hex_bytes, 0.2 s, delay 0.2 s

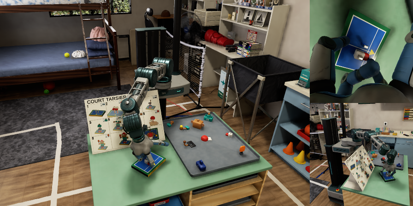R -39 797 881, 23 96 16, 53 2 -85, 63, tips 0 -48 162, 124 0 137, 0 34 163, 24 0 98. Base. Camera 839, 0 47 88, 100 0 0

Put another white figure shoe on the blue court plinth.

86B80168C8077FF7E6A0180085D7E68008008008008237F3800800800800800800
